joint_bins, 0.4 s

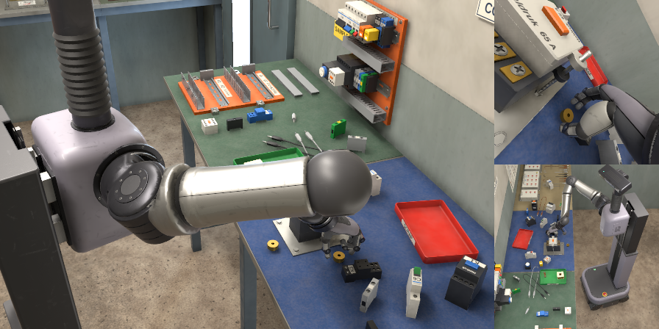R joints 121 48 30 125 40 55 -68, 463 -181 28, 1 -1 -100, 97 -25 1, 38, tips 12 14 105, 20 65 106, 5 65 106, -8 34 55. Torso joints 800. Base. Camera -148 -757 792, 46 70 -55, 83 -55 0

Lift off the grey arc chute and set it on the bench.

169 116 150 133 196 140 98 238 128 120 128 128 137 128 128 137 128 128 128 128 128 128 128 128
